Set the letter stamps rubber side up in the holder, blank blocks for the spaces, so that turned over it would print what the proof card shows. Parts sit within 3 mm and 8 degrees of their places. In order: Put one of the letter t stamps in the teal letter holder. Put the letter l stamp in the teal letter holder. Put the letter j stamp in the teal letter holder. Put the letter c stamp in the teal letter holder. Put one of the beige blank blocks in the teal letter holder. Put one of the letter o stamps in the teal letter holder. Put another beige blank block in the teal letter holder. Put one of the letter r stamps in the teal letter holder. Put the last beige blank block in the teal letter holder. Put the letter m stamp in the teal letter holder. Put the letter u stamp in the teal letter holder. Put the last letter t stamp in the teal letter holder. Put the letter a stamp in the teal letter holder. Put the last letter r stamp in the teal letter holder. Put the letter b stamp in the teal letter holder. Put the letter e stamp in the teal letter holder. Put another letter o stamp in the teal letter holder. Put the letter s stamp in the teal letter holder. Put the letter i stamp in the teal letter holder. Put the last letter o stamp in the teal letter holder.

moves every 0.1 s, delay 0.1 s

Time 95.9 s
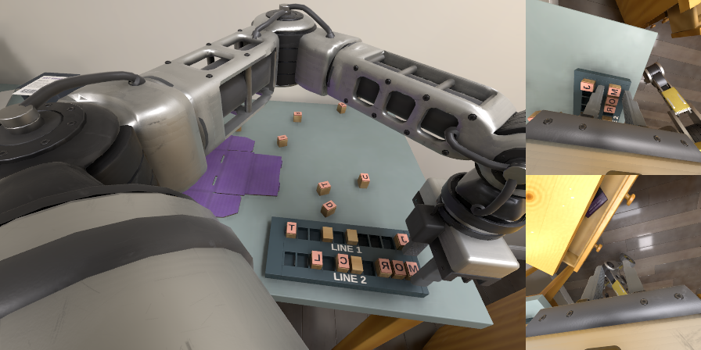C545 R601571190500600500489500401034e575530125 L555586290500600500487500401034e505530342 E554546

L499484535500498500500
L498488550500497500500
L497494560500496500500
L497500565500496500500
L497504565500496500500
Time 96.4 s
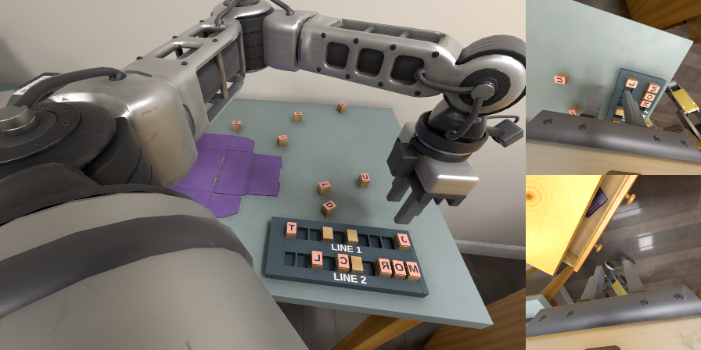C545 R601571190500600500489500401034e575530124 L554581313500600500492500400034e493528348 E554546

L497510557500497500500e476503506
L497515545501497500500e485503503
L499514529
L500510515
L500504506
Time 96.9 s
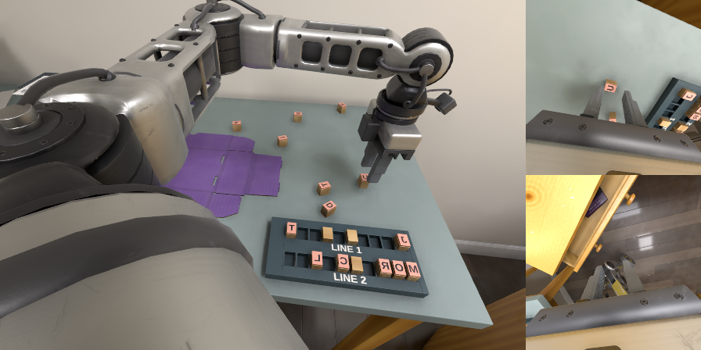C545 R601572190500600500489500401034e575530124 L553587337500600500497500400034e482531351 E554546

hold
hold
hold
L500506499500499500500
L500512499
L500515500
